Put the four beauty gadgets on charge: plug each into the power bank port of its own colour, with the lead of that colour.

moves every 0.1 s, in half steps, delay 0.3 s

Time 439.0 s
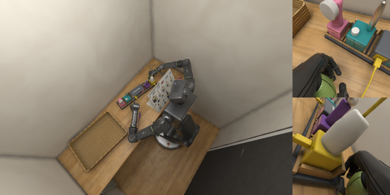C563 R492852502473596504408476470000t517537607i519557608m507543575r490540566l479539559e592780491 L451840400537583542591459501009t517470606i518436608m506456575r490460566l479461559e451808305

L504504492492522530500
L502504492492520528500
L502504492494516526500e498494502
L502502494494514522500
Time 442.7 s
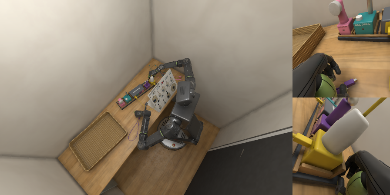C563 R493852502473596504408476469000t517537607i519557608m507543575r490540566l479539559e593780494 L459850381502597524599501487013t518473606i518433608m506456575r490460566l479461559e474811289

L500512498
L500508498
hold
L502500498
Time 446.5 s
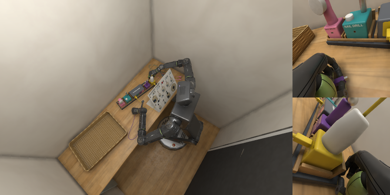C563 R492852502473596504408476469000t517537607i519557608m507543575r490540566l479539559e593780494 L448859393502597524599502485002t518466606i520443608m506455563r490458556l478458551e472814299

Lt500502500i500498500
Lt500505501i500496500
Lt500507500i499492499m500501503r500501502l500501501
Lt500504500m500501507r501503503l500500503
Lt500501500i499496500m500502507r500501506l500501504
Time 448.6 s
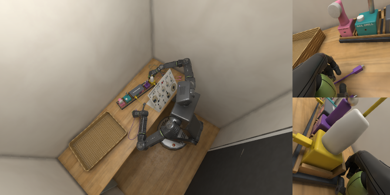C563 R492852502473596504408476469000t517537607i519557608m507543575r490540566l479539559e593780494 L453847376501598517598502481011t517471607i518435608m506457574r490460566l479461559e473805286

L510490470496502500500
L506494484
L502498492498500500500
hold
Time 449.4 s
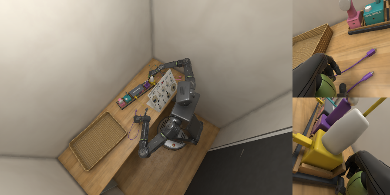C563 R492852502474596504408476469000t517537607i519557608m507543575r490540566l479539559e593780494 L457843361501599511597502478011t517471607i518435608m506457574r490460566l479461559e477798272

L508532518502492500500t500497499i500503499m500499500r500499500l500500501
L510546526502490500500t500494498i501505498m500500498r500500498l500500498
L510552528502492500500t500503501i500498501m500500502r500500501l500500501
L506550524502494500500e498532530
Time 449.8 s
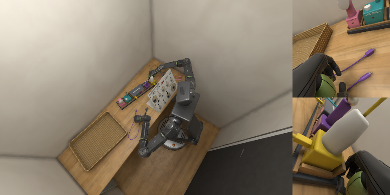C563 R492852502473596504408476469000t517537607i519557608m507543575r490540566l479539559e593780494 L458845362500599511598502480005t518468605i518438607m506457573r490460565l479461559e477799274

L504538514t500504502
L502522506
L502510500
L502506498
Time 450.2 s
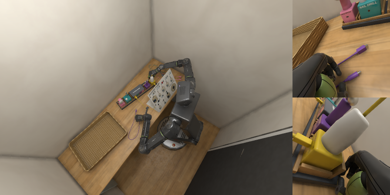C563 R492852502473596504408476469000t517537607i519557608m507543575r490540566l479539559e593780494 L459856368500599512599501485007t518469606i518437607m506457574r490460566l479461560e476807281

L500502496500498500500
hold
L500498498
hold
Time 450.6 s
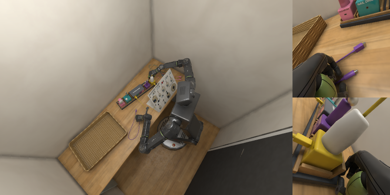C563 R492852502473596504408476469000t517537607i519557608m507543575r490540566l479539559e593780494 L459859369500599513599502485008t518470607i518437607m506457575r490459566l479461560e477809282

Lt500495500i500504501
hold
L500500498i500505500
L500504498t500498500i501506500
L502508498i501506500
L502508498t500498500i501505500
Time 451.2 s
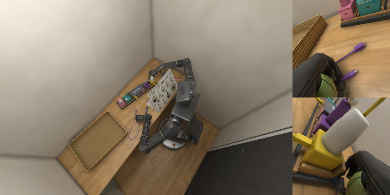C563 R492852502473596504408476469000t517537607i519557608m507543575r490540566l479539559e593780494 L459859369500599512599502486003t518466607i518439608m506457575r490459566l479461560e477809282

L502508498t500498499i501505499
L502498498t500498498i500504497m500500499l500500499
Lt501492496i502509495m500500497r500500497l500500497
L500498498t502487492i503514491l501500497
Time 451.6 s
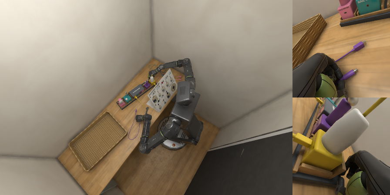C563 R492852502473596504408476469000t517537607i519557608m507543575r490540566l479539559e593780494 L459860369500599513599502486000t518464607i519446608m506457575r490459566l479461560e477810282

Lt502486492m500500497r500500497l501499497
Lm500500497r500500497l501499497
Li502513492m500500497r500500497
Lt503486493m500500497r500500497l500500498
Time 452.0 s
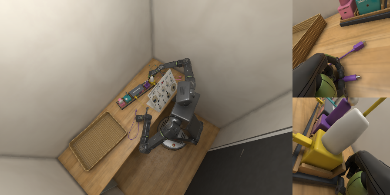C563 R492852502474596504408476469000t517537607i519557608m507543575r490540566l479539559e593780494 L459860369500599512599502486000t517463605i523449607m506457572r490460564l479461557e477810282

L502502498i503513491m500500497r500500497l500500498
L500504498
Li503514490m500500497r500499498l500499498
hold
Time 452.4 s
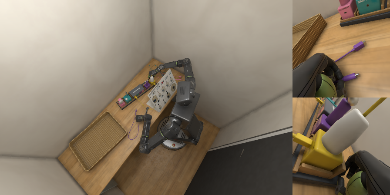C563 R492852502473596504408476469000t517537607i519557608m507543575r490540566l479539559e593780494 L459860369500599512599502486000t517463605i519449608m507456568r490460560l479460554e477810282

hold
Li503514491m500499498r499499499l500499499
L502502498
L502500498
L502490498r500499499
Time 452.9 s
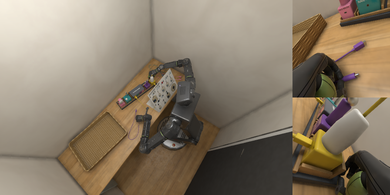C563 R492852502473596504408476469000t517537607i519557608m507543575r490540566l479539559e593780494 L459861369500599513599502486000t517463605i519449607m507456565r490459557l479459552e477810282

L502482498
hold
hold
Lt503485492i503514490
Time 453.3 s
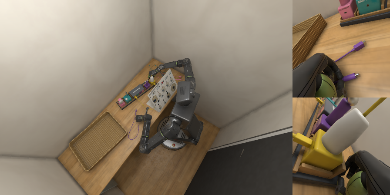C563 R492852502473596504408476469000t517537607i519557608m507543575r490540566l479539559e593780494 L459860369500599512599502486000t516463606i519449608m507455563r490458556l478458551e477810282

hold
L500496498
L500492498502500498500
L500488498504502494500
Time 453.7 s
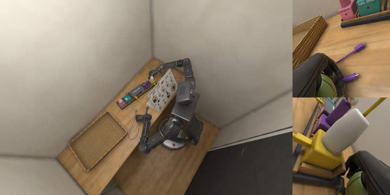C563 R492852502473596504408476469000t517537607i519557608m507543575r490540566l479539559e593780494 L459858369500599512599502486000t516463606i519449608m507455563r490457556l478458551e477809282

L500484498506502490500
L498476500506502484500
L498468502510502480500
L496466504512502476500
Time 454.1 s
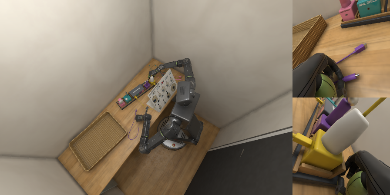C563 R492852502473596504408476469000t517537607i519557608m507543575r490540566l479539559e593780494 L459857369502599514599500486000t516463606i519449608m507455563r490457556l478458551e477808281

L498470508512502474500
L498472512514502472500
L498476516516504470500
L500478518516504468500
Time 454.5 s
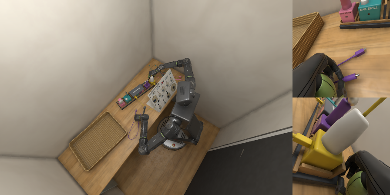C563 R492852502473596504408476469000t517537607i519557608m507543575r490540566l479539559e593780494 L459852370516597520598487484000t516463606i519449608m507455563r490457556l478458551e476804278

L500478518516502468500
L500478518516502468500
R502498498498498500500 L500480518516504468500
R502498498494498500500 L500480520516504468500
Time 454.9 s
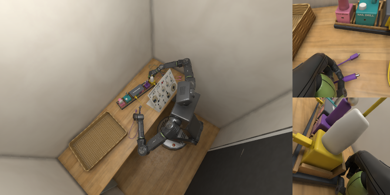C563 R492852502473596504408476469000t517537607i519557608m507543575r490540566l479539559e593780494 L459846373537588529592468479000t516463606i519449608m507455563r490457556l478458551e475801277

R500498500490498500500 L502480524514502468500
R502498500488496500500 L504478528512500468500e486502526
R502498500486494502500 L510478542504498466500e478504544
R502498498484494502500 L516476554496494466500e474512564
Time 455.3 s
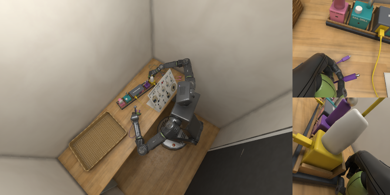C563 R492852502473596502408475469000t517537607i519557608m507543575r490540566l479539559e593781494 L460841378557573538582450472000t516463606i519449608m507455563r490457556l478458551e474802279

R500498498484494502500 L522476564492492468500e474512576
R500498498486494502500e486524498 L522476566488492470500
R502498498488496502500 L522474566486492470500
R502498498490498500500 L524476566486492468500
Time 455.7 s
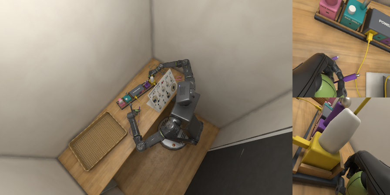C563 R493852502473596491409472469000t517537607i519557608m507543575r490540566l479539559e592784493 L462836387573555541568432472000t516463606i519449608m507455563r490457556l478458551e470803288

R500496498494498500500e490516498 L524476566488492468500
R502498496496498500500 L526480568486490470500
L530486574482486476500
R500496498 L534494582478484480500
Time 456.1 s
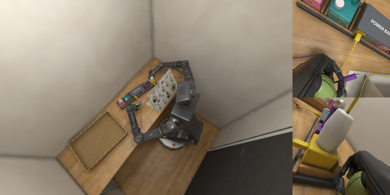C563 R492852502472594481411468468000t517537607i519557608m507543575r490540566l479539559e590787493 L467831402581541541551416483000t516463606i519449608m507455563r490457556l478458551e465804305

L538504586476484484500
L542512586474482488500
L542514584474482490500
L540516576476482490500
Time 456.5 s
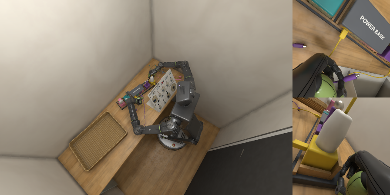C563 R492852501473594479411467468000t517537607i519557608m507543575r490540566l479539559e590789493 L473828419584530545534406499000t516463606i519449608m507455563r490457556l478458551e464803324

L538520562480482494500
L538524546484484496500e520492550
L538526534490484498500e518504534
L536528526492484500500e518512526
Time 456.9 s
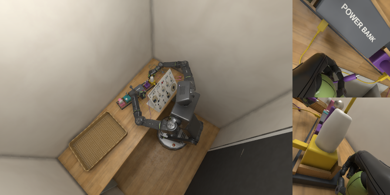C563 R492852502473594479411467468000t517537607i519557608m507543575r490540566l479539559e590789493 L481831438581532549524405521000t516463606i519449608m507455563r490457556l478458551e468801345

L538532524492486500500e520514526
L538530524492486500500
L532526522494488500500
L524518516496490500500
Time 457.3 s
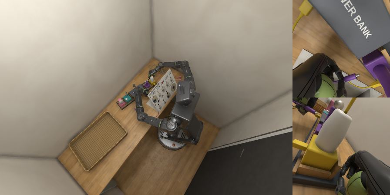C563 R492852502473594479411467468000t517537607i519557608m507543575r490540566l479539559e590789493 L489837447576535555519407533000t516463606i519449608m507455563r490457556l478458551e472802353

L516512510
L510506504498496500500
hold
hold
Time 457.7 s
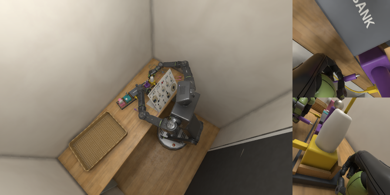C563 R492852502473594479411467468000t517537607i519557608m507543575r490540566l479539559e590789493 L496843452571538560516409539000t516463606i519449608m507455563r490457556l478458551e476804357

R500498496 L500502500
R498498496 L498506502500498500500e500490508
R496500494e494512498 L498508504498498498500e500486510
R494502492e494516496 L496508502498498498500e502490510
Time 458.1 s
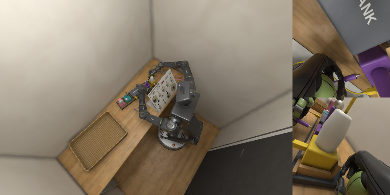C563 R492852502473594479411467468000t517537607i519557608m507543575r490540566l479539559e590789493 L497845453570538560515410540000t516463606i519449608m507455563r490457556l478458551e476805358

R496506492e494516496 L498504500500498500500e502496508
R498506494e496512496
Re494512498
R500502496
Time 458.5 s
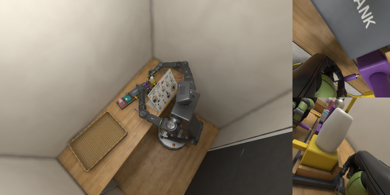C563 R491853501473594479411467468000t517537607i519557608m507543575r490540566l479539559e589790492 L496847455569538561514410541000t516463606i519449608m507455563r490457556l478458551e476803359

hold
Rt501499500
R500502496
Rt501499501
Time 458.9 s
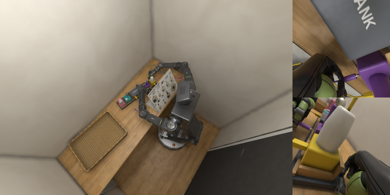C563 R491853501473594479411467468000t517538606i519557608m507543575r490540566l479539559e589792492 L496847455569539561514410541000t516463606i519449608m507455563r490457556l478458551e476803359

R502502496 L502498498
R502506496 L500498502
R502510496 L498498504e502488512
R502514494 L496496504e500484512
R502516494t500497502 L494498504e500484512
Rt500496503 L494498506e502486512
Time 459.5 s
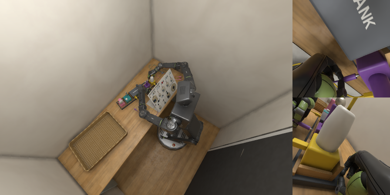C563 R491854501473594480411467468000t518538605i519557608m507543575r490540566l479539559e589792492 L496847455569539561514410541000t516463606i519449608m507455563r490457556l478458551e477803359

Rt500495504 L494498504e502488510
hold
Rt500494505
Rt500493505
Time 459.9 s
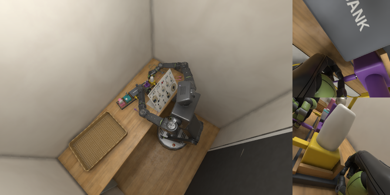C563 R491854501472594480411467468000t518540604i519557608m507543575r490540566l479539559e589792492 L495847456569539561514410541000t516463606i519449608m507455563r490457556l478458551e476800361

Rt500493505
Rt500493505 L498498502
Rt500493506 L496496504
R502518494t500492506 L494496506e502488510
R502520494 L494496506
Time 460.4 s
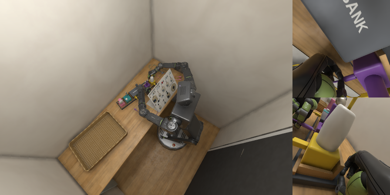C563 R491854501473594480411467468000t518539605i519557608m507543575r490540566l479539559e589792492 L494847456569539561514410541000t516463606i519449608m507455563r490457556l478458551e476799362

Rt499492505
hold
R502522494t499491505
hold
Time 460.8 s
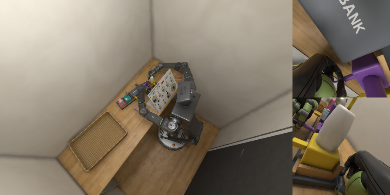C563 R491854501472594480411467468000t518539606i519557608m507543575r490540566l479539559e588792492 L494847457569539561514410541000t516463606i519449608m507455563r490457556l478458551e477797363

hold
R502524494t499490506 L494498506
R502526494e500520494 L490498508e504490510
R502528494e500524494 L488496510e504484512
R504530494t499490506e500522494 L488496510e502486514
L488498510e504488514
Rt499489506 L488498512e508494514
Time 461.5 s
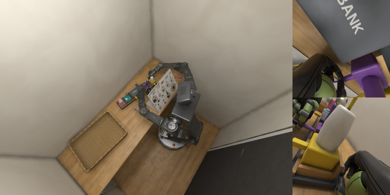C563 R491854501472594480411467468000t518538606i519557608m507543575r490540566l479539559e588793492 L494847458569539561514410541000t515462606i519449608m507455563r490457556l478458551e477797364

hold
hold
R502530494t499488507 L490496508
hold
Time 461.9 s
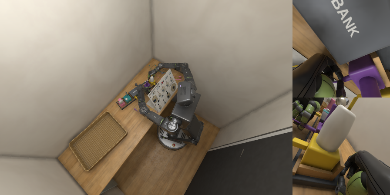C563 R491854501472594480411467469000t517539606i519557608m507543575r490540566l479539559e589794491 L493847458569539561514410541000t514462606i519449608m507455563r490457556l478458551e478795365

hold
Rt500488506 L492496506
L494496506
R502524496t500489505 L496496504
R502516496t500489504 L498496502
R502506496t500490504 L502498496
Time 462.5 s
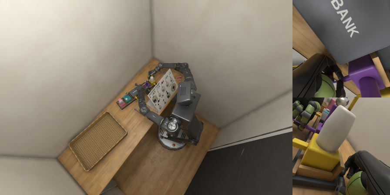C563 R491853501472594480411467469000t517538606i519557608m507543575r490540566l479539559e589794491 L493847458569539561514410541000t514462606i519449608m507455563r490457556l478458551e478795365

R504496496 L504496492
R504496496t499493503 L506496492
Rt499495501
R506498496t499498499
